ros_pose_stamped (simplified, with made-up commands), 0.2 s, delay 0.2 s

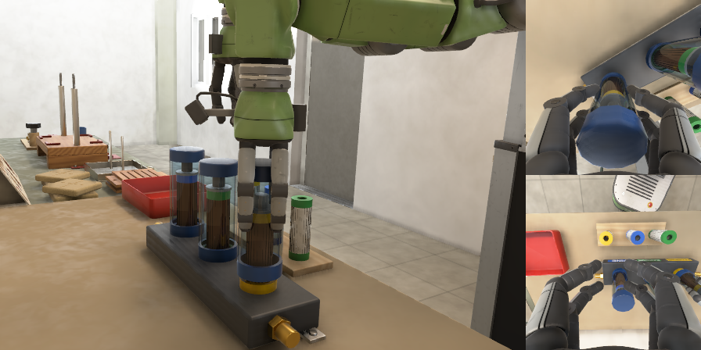R 488 -100 230, 0 0 -100, -34 94 0, 31, tips 18 -24 147, 18 23 147, -18 23 147, -18 -23 147. L 499 173 135, -1 0 -100, -20 -98 0, 35, tips 19 25 145, 18 -26 145, -18 -27 146, -18 26 145. Base. Camera 617 707 300, -21 -95 -21, -98 21 3
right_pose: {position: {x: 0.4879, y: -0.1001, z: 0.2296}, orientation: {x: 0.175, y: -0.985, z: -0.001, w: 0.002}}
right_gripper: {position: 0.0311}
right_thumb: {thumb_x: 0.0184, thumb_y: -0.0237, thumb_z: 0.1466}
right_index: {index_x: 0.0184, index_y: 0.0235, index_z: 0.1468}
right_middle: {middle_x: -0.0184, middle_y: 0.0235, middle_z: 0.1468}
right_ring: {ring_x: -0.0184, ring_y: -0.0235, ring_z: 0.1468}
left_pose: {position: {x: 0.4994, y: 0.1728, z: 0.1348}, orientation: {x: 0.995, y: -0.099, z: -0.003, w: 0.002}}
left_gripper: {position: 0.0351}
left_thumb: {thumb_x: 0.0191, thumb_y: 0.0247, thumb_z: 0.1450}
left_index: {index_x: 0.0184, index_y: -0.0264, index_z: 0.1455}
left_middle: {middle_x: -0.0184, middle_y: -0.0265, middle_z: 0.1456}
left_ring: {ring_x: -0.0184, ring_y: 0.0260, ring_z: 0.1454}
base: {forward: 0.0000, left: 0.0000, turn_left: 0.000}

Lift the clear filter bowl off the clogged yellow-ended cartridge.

right_pose: {position: {x: 0.4877, y: -0.1000, z: 0.2298}, orientation: {x: 0.175, y: -0.985, z: -0.001, w: 0.002}}
right_gripper: {position: 0.0316}
right_thumb: {thumb_x: 0.0184, thumb_y: -0.0238, thumb_z: 0.1466}
right_index: {index_x: 0.0184, index_y: 0.0237, index_z: 0.1470}
right_middle: {middle_x: -0.0184, middle_y: 0.0238, middle_z: 0.1470}
right_ring: {ring_x: -0.0184, ring_y: -0.0238, ring_z: 0.1470}
left_pose: {position: {x: 0.4992, y: 0.1726, z: 0.1673}, orientation: {x: 0.995, y: -0.099, z: -0.003, w: 0.002}}
left_gripper: {position: 0.0206}
left_thumb: {thumb_x: 0.0181, thumb_y: -0.0143, thumb_z: 0.1240}
left_index: {index_x: 0.0194, index_y: 0.0286, index_z: 0.1075}
left_middle: {middle_x: -0.0174, middle_y: 0.0285, middle_z: 0.1076}
left_ring: {ring_x: -0.0174, ring_y: -0.0280, ring_z: 0.1084}
base: {forward: 0.0001, left: 0.0001, turn_left: 0.000}
